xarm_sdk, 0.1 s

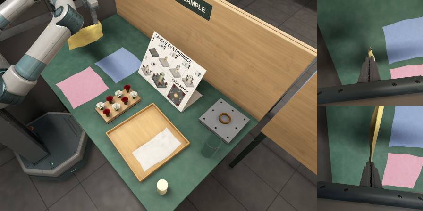R 507 82 215, -1 0 -100, -4 -100 0, 2. L 702 76 214, 0 -1 -100, -4 -100 1, 2. Base. Camera 211 -1109 1078, 36 40 -84, 75 -66 1
right.set_servo_cartesian([507.2, 81.8, 214.7, 179.9, 0.4, -2.4])
right.set_gripper_position(13)
left.set_servo_cartesian([701.9, 76.4, 214.2, 179.6, 0.1, -2.5])
left.set_gripper_position(12)
base.move(0.0, 0.0, 0.0)

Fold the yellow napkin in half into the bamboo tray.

right.set_servo_cartesian([475.7, 60.0, 223.1, 179.9, 0.4, -2.9])
right.set_gripper_position(2)
left.set_servo_cartesian([670.6, 53.1, 222.4, 179.6, 0.2, -3.0])
left.set_gripper_position(0)
